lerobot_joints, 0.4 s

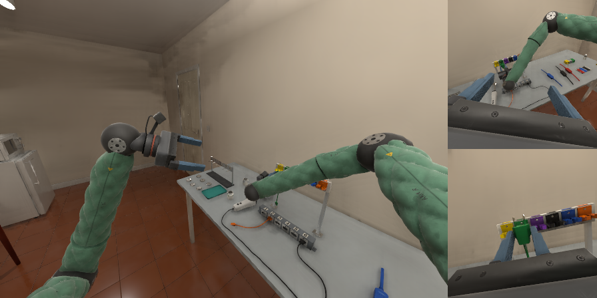R joints 106 23 -135 93 -159 111 128, 950 -275 337, 62 -77 16, -78 -63 0, 34. L joints 49 29 -10 134 -96 82 -16, 599 103 587, 35 -89 -31, -91 -23 -35, 110. Torso joints 746. Camera 159 5 749, 95 4 -31, 4 -100 0
{"right_j1.pos": 106.2, "right_j2.pos": 23.3, "right_j3.pos": -135.4, "right_j4.pos": 92.6, "right_j5.pos": -159.4, "right_j6.pos": 110.6, "right_j7.pos": 127.8, "right_grip.pos": 31, "left_j1.pos": 48.6, "left_j2.pos": 28.7, "left_j3.pos": -9.6, "left_j4.pos": 134.5, "left_j5.pos": -96.3, "left_j6.pos": 82.3, "left_j7.pos": -15.6, "left_grip.pos": 100, "t1.pos": 745.5}

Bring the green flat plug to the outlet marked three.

{"right_j1.pos": 105.0, "right_j2.pos": 23.3, "right_j3.pos": -130.0, "right_j4.pos": 100.8, "right_j5.pos": -147.6, "right_j6.pos": 111.2, "right_j7.pos": 131.5, "right_grip.pos": 20, "left_j1.pos": 48.5, "left_j2.pos": 28.7, "left_j3.pos": -9.6, "left_j4.pos": 134.5, "left_j5.pos": -96.3, "left_j6.pos": 82.3, "left_j7.pos": -15.6, "left_grip.pos": 100, "t1.pos": 745.7}
